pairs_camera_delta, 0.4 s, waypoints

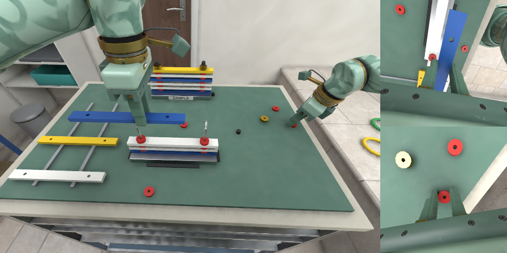R 356 -19 565, -18 50 84, 73 -50 46, 23. L -99 -24 343, -1 72 70, -3 69 -72, 24. Base. Head -4 46. Camera 425, 0 -69 -73

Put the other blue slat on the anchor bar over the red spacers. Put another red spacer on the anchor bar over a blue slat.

R: position x=+0 y=+0 z=+0 grip=-5 | L: position x=+84 y=+5 z=+14 rotation rx=-0.4 ry=+0.4 rz=+0.2 grip=-10 | base forward=+0 left=+0 turn_left=+0.0
